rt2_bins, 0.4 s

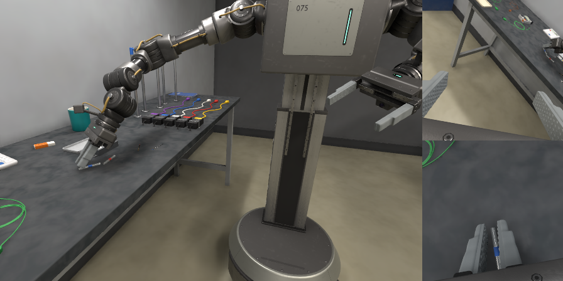R 543 -630 823, 54 -35 -77, -54 -84 0, 14. L 467 60 1021, 49 -74 -47, -73 -64 24, 110. Camera 1012 -88 1128, -89 -27 -35, -30 95 2

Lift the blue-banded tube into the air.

0 128 128 124 128 128 128 222 128 128 128 128 128 128 0
